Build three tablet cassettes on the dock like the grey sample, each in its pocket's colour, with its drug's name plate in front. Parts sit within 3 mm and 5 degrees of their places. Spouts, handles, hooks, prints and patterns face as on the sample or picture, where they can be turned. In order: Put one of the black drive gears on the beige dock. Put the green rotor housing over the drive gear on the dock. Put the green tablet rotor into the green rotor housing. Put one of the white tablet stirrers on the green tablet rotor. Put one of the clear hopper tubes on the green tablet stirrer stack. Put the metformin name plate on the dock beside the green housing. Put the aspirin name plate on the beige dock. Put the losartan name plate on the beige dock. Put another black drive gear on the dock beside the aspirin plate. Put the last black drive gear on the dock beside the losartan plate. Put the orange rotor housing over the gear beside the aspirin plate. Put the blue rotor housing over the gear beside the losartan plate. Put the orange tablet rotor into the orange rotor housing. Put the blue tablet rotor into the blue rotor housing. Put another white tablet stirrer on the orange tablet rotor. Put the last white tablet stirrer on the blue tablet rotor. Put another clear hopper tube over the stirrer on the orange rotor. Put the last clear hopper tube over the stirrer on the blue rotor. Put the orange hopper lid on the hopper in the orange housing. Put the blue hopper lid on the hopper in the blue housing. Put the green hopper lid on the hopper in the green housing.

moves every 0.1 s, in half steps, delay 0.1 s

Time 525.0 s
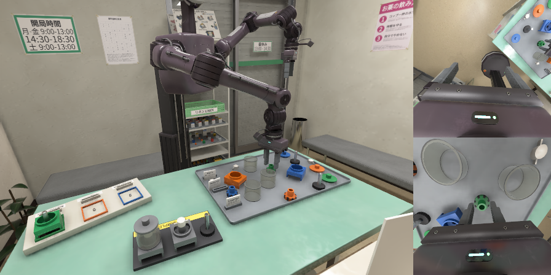C520 R563606438500600501440499580038e499505416 L607522528500600500448500415110e567444591

R497500499
hold
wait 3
R497498502500500500477
hold
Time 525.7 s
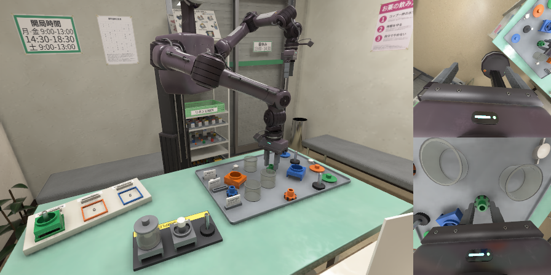C520 R563606438500600500440500580035e499505416 L607522528500600500448500415110e567444591

hold
hold
hold
hold
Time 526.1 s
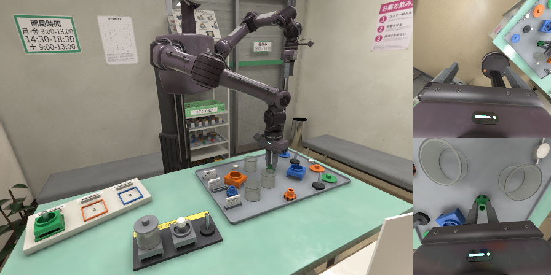C520 R563606438500600500440500580019e499505416 L607522528500600500448500415110e567444591

R497492499
R495478498
R482460492500500500490e487474485
R459442484500502500500
R435440475
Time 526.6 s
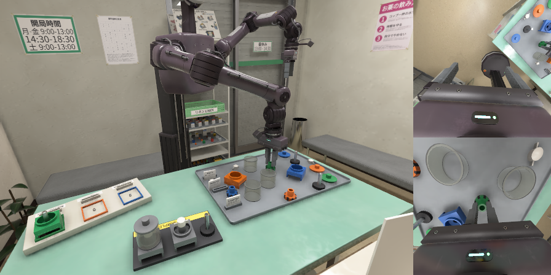C520 R560600437500600500440500580019e495500411 L607522528500600500448500415110e567444591

R418450466500504500500
R408462463500506500500
R402474461
R404482460500504500500
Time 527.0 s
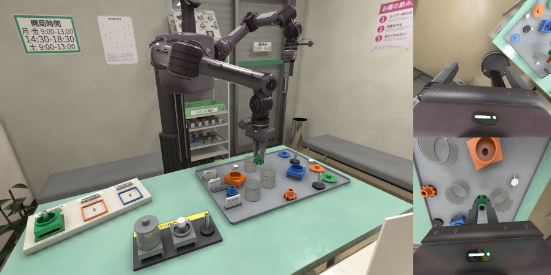C520 R545591431501600500443500582019e481496403 L607522528500600500448500415110e567444591

R404486460501506502500e409486478
R402488461501506502500e406482484
R402490461500506500500
R402490461500506500500
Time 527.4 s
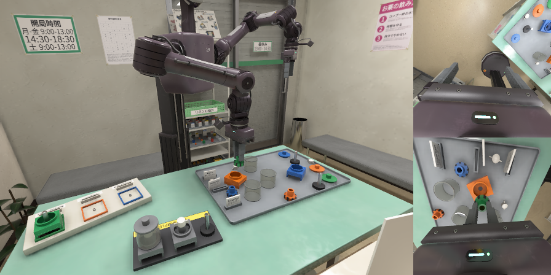C520 R523587422500600500446500584019e458493398 L607522528500600500448500415110e567444591

R402488461498506501500
R402488461498506501500
R402490461501506502500
R402490461501506502500
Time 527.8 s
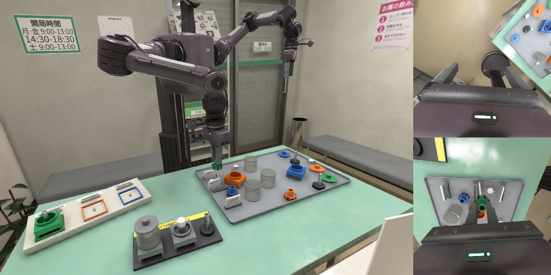C520 R502585413500600500450500586019e434491400 L607521528500600500448500415110e567444591

R402488461500506500500
R403488463500506500500
R403488463500508500500
R405488462498508501500
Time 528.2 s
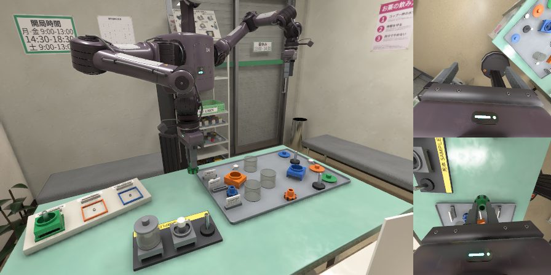C520 R481583404500600501454500589019e411490410 L607521528500600500448500415110e567444591

R403490463498506501500
R402488461500506500500e447474556
R402488461500506500500
R404488460498506501500
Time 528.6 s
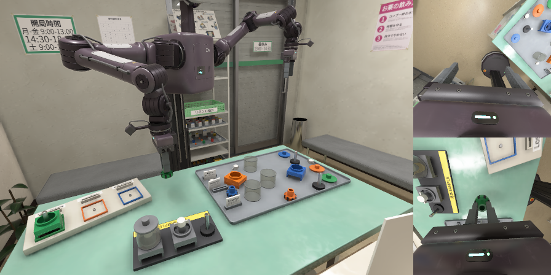C520 R456580394501600500459500591019e393484426 L607521528500600500448500415110e567443591

R404488460498506501500
R403488463500506500500e482472533
R405488462500506500500e485472529
R405488462498506501500e491480521
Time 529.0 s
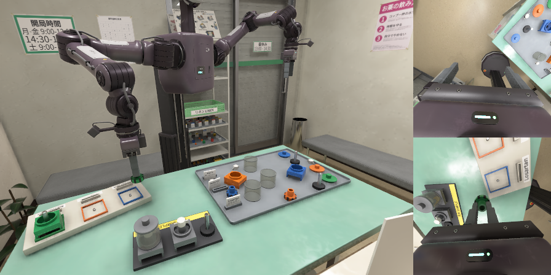C520 R438578386500600500463500593019e389480433 L607521528500600500448500415110e567444591

R403488463498506501500e492486518
R403486463500506500500e495490512
R403488463500506500500
R403490463498506501500
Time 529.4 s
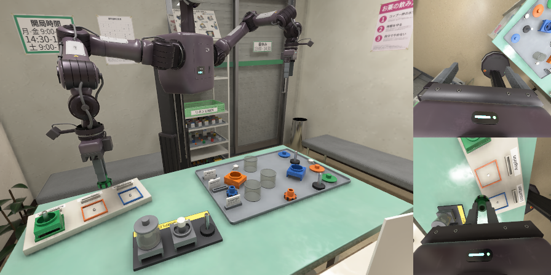C520 R416576377500600500467500594019e387477438 L607521528500600500448500415110e567444591

R405494462498506501500
R403500463
R406510464
R419524468
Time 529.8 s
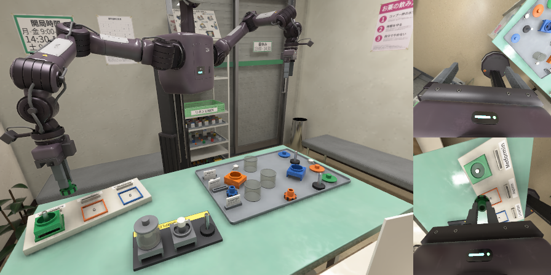C520 R395575368500600500471500596019e388475436 L607521528500600500448500415110e567444591

R439536477
R463536487
R484526495
R495514503
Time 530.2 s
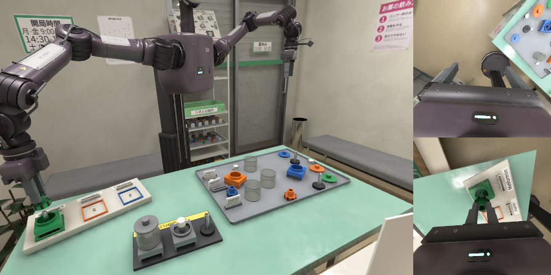C520 R381582362500600500470500596019e392479429 L607521527500600500448500415110e567444591

R500506504
R500502504
hold
hold
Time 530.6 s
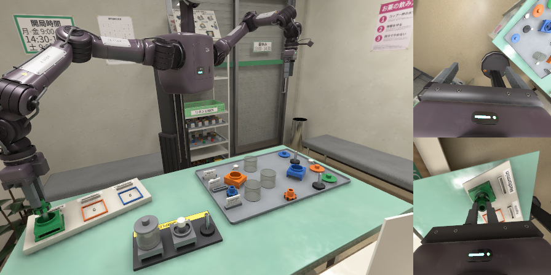C520 R380585362500600500470500596019e393480428 L607521528500600500448500415110e567444591

hold
hold
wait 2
R501496506
hold
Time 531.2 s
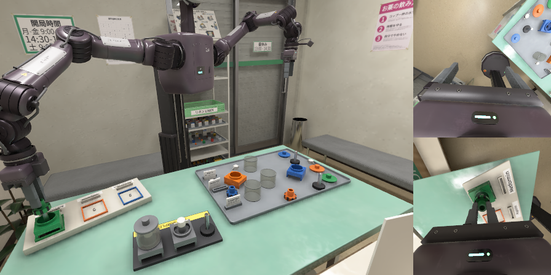C520 R381585362500600500471500596019e392480428 L607521528500600500448500415110e567444591

hold
hold
R499502503500502500500
R499506503e501510497
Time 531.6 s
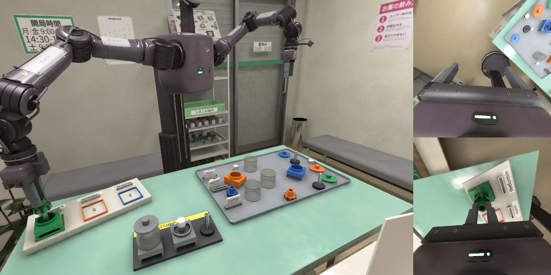C520 R381585362500600500471500596019e392480428 L607521528500600500448500415110e567444591

R501508502500502500500e503514494
R501508502
R499508503
R498508504
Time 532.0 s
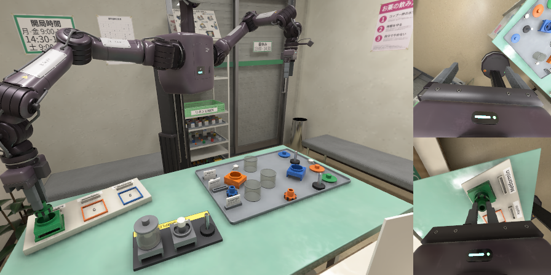C520 R381587362500600500472500596019e392481428 L607521528500600500448500415110e567444591

R499506503
R499506503
R499508503
R501508502
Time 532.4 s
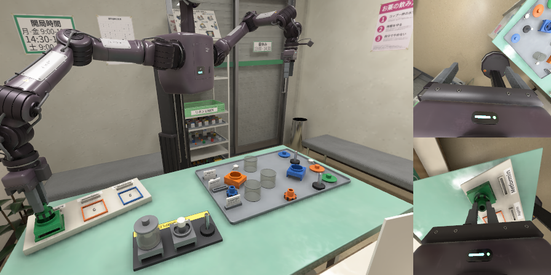C520 R381589362500600500472500596019e393482427 L607521528500600500448500415110e567444591

R501508502
R499508503
R499508503
R499508503
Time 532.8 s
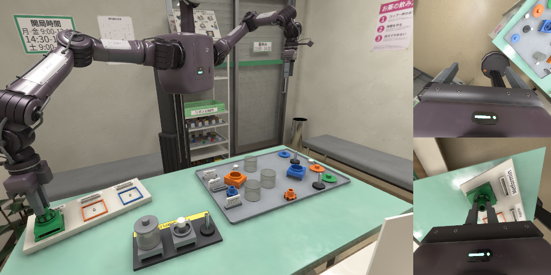C520 R381592362500600500472500596019e393483426 L607521528500600500448500415110e567444591

R499508503
R499508503
R499508503
R499508503
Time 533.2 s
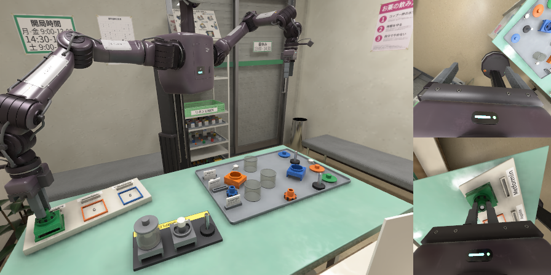C520 R381594362500600500472500596019e394484426 L607521528500600500448500415110e567444591

R499508503
R500508504
R499508503
R499506503
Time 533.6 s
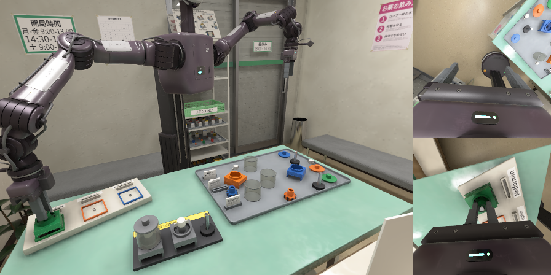C520 R381596362500600500472500596019e395485425 L607521528500600500448500415110e567444591

R499504503
R499502503
hold
hold
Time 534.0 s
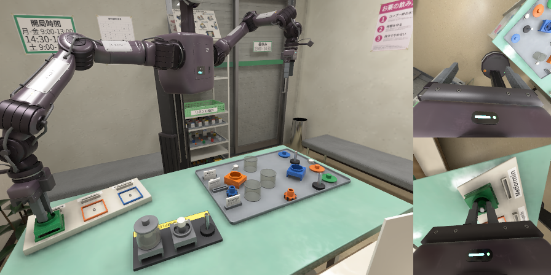C520 R381597362500600500472500596019e395486424 L607522528500600500448500415110e567444591

R498498501
hold
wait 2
R500498504500500500516
hold
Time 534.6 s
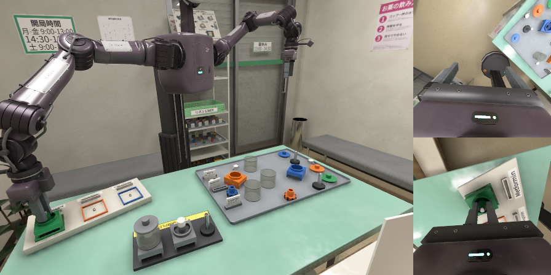C520 R381597362500600500472500596019e395485424 L607521528500600500448500415110e567444591

hold
hold
hold
R499488503
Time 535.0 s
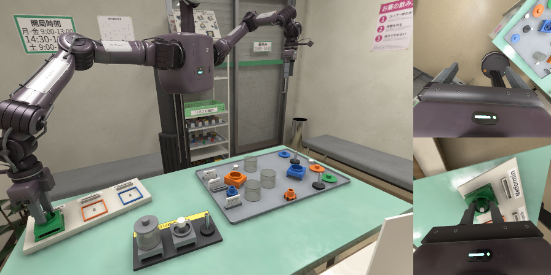C520 R381597362500600500472500596035e395485424 L607521528500600500448500415110e567444591

R500474504
R504448507
R509420508500496500500
R531418519500488500500
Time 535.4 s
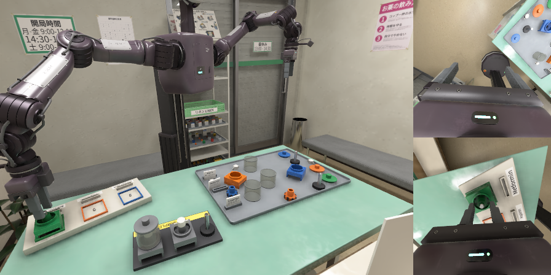C520 R381591362500600500472500596035e393483427 L607521528500600500448500415110e567444591

R562434532499480498500
R584462542499472498500
R594492548500466500500e487490526
R594510548500462500500e492502514
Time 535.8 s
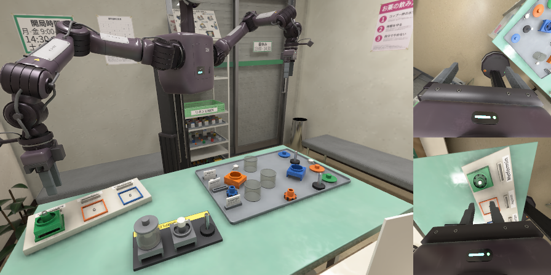C520 R396577370500600500455500590035e388474437 L607521528500600500448500415110e567444590

R592514544502462499500
R587514545502462499500
R586514546500462500500
R586512546499464498500
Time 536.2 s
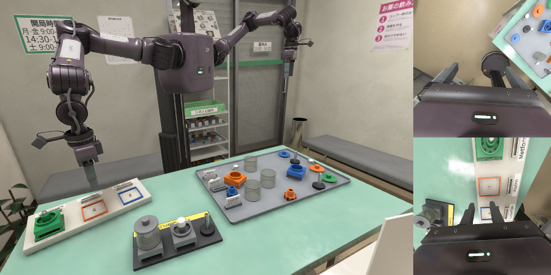C520 R414580378500600500434500575035e388474437 L607521528500600500448500415110e567444590

R585512544499464498500e510512481
R581512541500462500500e513514474
R581512541502462499500e515510471
R581512541502464499500e518514467
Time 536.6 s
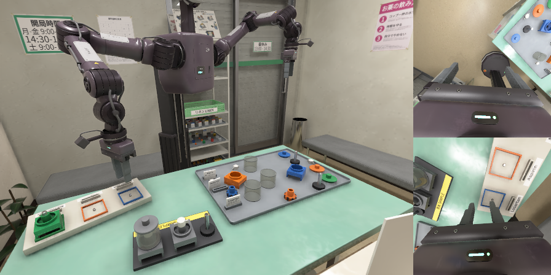C520 R432583387500600500415500553035e389475434 L607521528500600500448500415110e567444591

R581512541500464500500
R582512543500462500500
R583512545500462500500
R585512544499464498500
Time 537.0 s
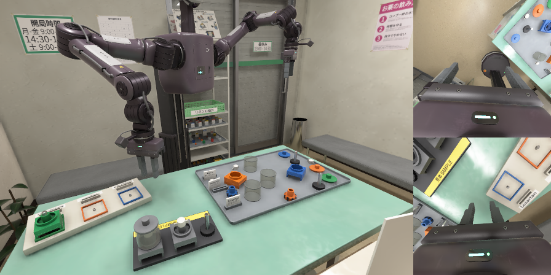C520 R453586397500600500403500523035e397479423 L607521528500600500448500415110e567444591

R587514545499464498500
R590514545500462500500
R593514546500464500500
R595514550500466500500
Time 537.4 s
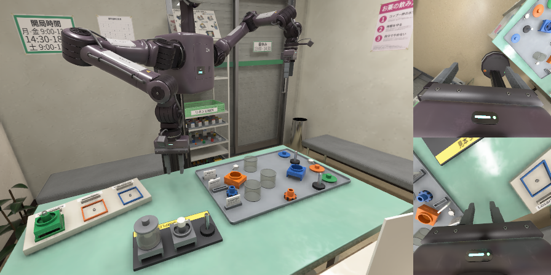C520 R473590406500600500400500495035e410487411 L607521528500600500448500415110e567444591

R595514550500466500500
R585512544500476500500
R572510537500490500500
R553508528
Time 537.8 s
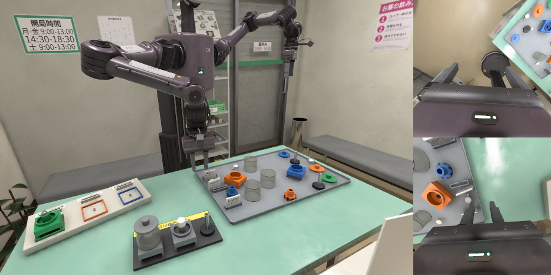C520 R493593416500600500403500475035e428496402 L607522528500600500448500415110e567444591

R531504519499500498500e542512490
R515502510
hold
hold
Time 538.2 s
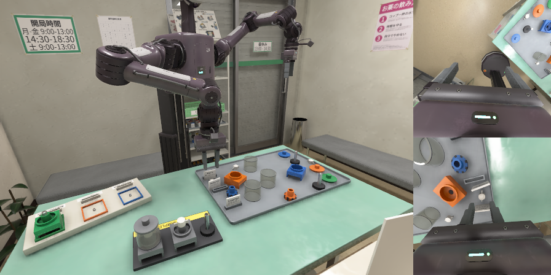C520 R500594419500600500403500474035e433498401 L607522528500600500448500415110e567444591

R498498501
hold
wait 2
R497500499
hold
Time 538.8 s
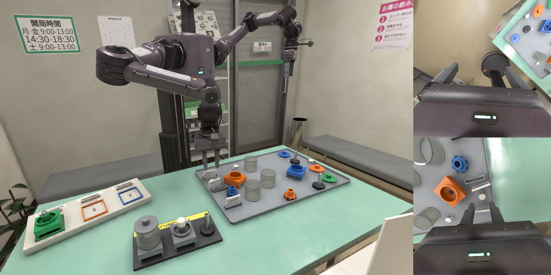C520 R500594419500600500403500474035e433498401 L607522528500600500448500415110e567444591

hold
R498512501
R497528502
R497544502
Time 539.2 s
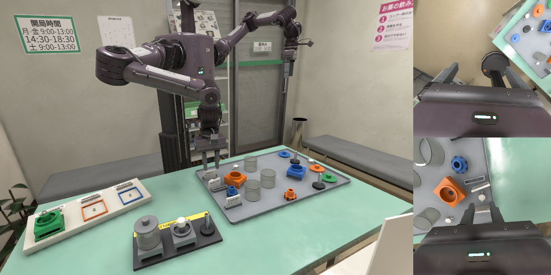C520 R499596419500600500403500474035e434499401 L607521528500600500448500415110e567444591

R499554503
R498552501
R498542501
R498526501
